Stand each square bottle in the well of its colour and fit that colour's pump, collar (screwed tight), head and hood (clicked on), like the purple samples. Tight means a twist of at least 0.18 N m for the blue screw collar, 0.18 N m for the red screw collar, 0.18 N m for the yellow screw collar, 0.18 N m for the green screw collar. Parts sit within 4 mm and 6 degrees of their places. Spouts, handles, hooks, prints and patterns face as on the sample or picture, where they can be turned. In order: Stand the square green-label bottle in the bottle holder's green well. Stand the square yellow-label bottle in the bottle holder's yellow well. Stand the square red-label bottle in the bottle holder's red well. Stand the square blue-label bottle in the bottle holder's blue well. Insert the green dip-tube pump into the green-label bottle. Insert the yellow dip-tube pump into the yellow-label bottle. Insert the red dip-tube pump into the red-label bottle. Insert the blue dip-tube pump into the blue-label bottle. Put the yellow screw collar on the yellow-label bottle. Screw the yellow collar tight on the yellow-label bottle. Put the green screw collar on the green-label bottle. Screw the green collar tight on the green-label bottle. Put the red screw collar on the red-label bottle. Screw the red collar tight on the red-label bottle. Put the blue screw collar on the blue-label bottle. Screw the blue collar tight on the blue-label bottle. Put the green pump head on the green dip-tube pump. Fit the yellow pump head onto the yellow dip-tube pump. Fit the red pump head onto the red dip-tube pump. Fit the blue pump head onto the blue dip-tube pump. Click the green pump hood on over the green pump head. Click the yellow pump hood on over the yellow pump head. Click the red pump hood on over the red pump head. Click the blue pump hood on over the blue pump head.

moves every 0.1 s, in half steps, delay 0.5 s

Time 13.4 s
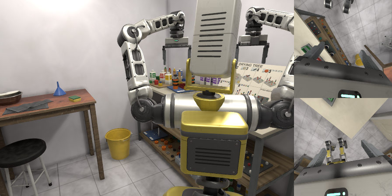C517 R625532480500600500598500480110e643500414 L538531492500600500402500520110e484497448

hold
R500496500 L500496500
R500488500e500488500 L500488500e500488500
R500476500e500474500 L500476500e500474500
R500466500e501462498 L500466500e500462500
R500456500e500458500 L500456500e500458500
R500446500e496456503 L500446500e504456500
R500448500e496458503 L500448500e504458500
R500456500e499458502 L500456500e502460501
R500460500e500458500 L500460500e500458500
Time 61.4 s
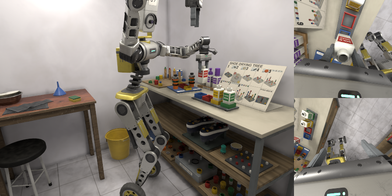C517 R559487486500600500463500407110e491455479 L605563590500600501413500450052e583527655

L502530496
L500514500
hold
hold
L500502500
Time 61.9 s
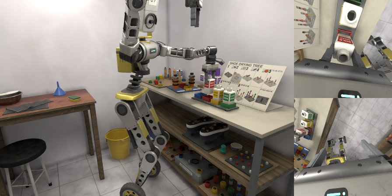C517 R559487486500600500463500407110e491455479 L610578577500600501412500453052e586532644

L501510498500502500500
L501520498
L501526498
L500526500
L498526499
L500526500
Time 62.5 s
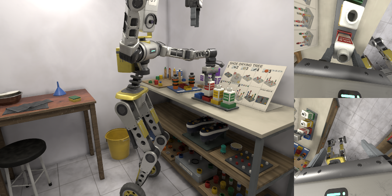C517 R559487485500600500463500407110e491455479 L610580577500600500412500453052e586533644

L500518500
L500510500
hold
hold
L500502500499500502520
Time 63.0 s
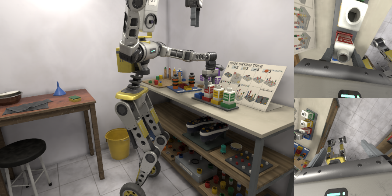C517 R559487485500600500463500407110e491455479 L610587576500600500411500454052e585536644

hold
hold
hold
L500496500
L500476500
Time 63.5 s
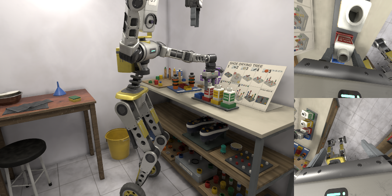C517 R559487485500600500463500407110e491455479 L610589576500600500411500454052e585537644

L499454502
L499444506499496497500
L499444515498492499500
L496456538496486498500
L494468564495478497500
L490478589493472496500
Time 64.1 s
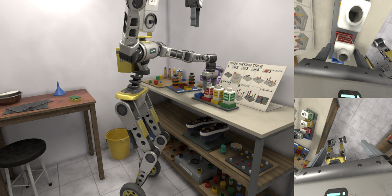C517 R559487485500600500463500407110e491455479 L610586576500600500411500454072e586535644

L489482605494468495500
L490486612494466495500
L490490612494466495500
L490492612494468495500
L488492611495468493500
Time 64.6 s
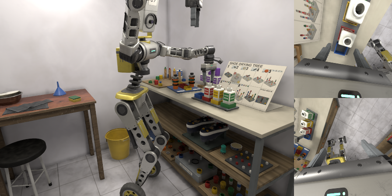C517 R559487485500600500463500407110e491455479 L609575584502600497416500445072e583531653

L490494612495466493500
L490496612495466493500
L489496613496466494500
L489496613497466492500
L491496614497466492500e407458524
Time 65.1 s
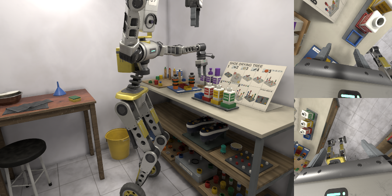C517 R559487486500600500463500407110e491455479 L606571616510599492439500421072e560522683

L491498614497468492500
L491498614498468490500
L488498615500466491500
L488498615500466491500
L490500616500466491500e447486498
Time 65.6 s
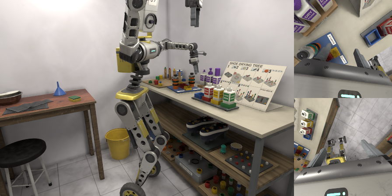C517 R559487485500600500463500407110e491455479 L603570646520598493466500406072e533508695

L490500616500466491500e456496498
L490500616501466489500
L488500615503466490500
L488500615502466492500
L490500616502466492500
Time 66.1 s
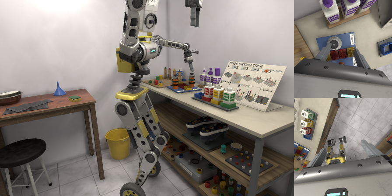C517 R559487485500600500463500407110e491455479 L600569677529596499497500400072e515501695

L490500616505468491500e493508501
L487500617505468491500e501512503
L487500617505466491500e505512503
L488500615506466492500e513514505
L488502615506466492500
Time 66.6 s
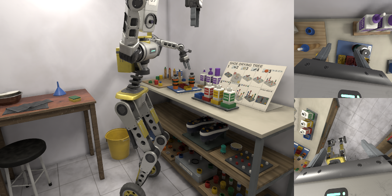C517 R559487485500600500463500407110e491455479 L597569708536593510528499404072e508500695

L487504617506466492500
L487502617508466493500
L486504614507466495500
L487506608507470495500
L491510588506478496500
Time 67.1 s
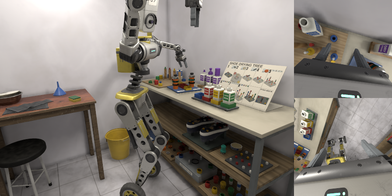C517 R559487486500600500463500407110e490455479 L593570739538589525555500417072e510504696

L494512560504486497500
L498512530503494499500
L500512509
L502508501
hold
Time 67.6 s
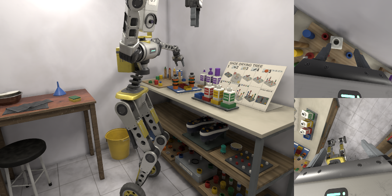C517 R559487485500600500463500407110e490455479 L590571766534586539576500435072e520509696

hold
hold
L505506491500502500500
L506516485
L503534490500502500500
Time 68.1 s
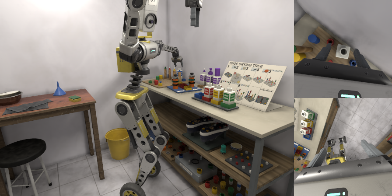C517 R559487485500600500463500407110e490455479 L589574775532585542580500440072e527513696

Re500502500 L502548496e507522499
L503554499
L500550500
L499534502
L500518500
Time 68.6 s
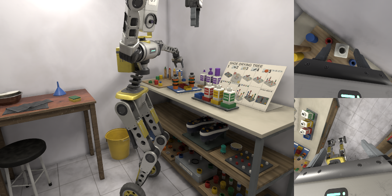C517 R559487485500600500463500407110e490455479 L590577773532585542579500439072e526513696

hold
L500502500
L500500500500500500477
hold
hold
